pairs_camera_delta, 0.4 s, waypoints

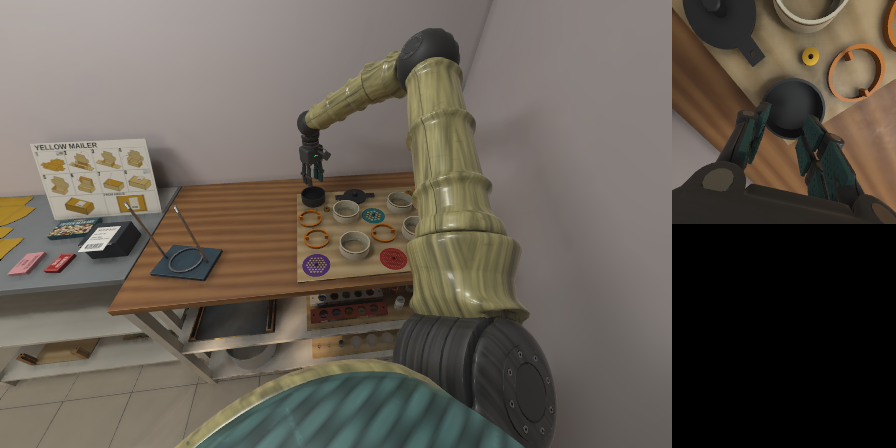R -97 -191 1027, -1 73 69, -72 47 -51, 45. Base. Head -44 43. Camera 677, 0 -73 -68

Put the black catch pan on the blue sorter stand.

position x=-5 y=+39 z=+16 rotation rx=-0.2 ry=+0.1 rz=-0.4 | base forward=+0 left=+0 turn_left=+0.0
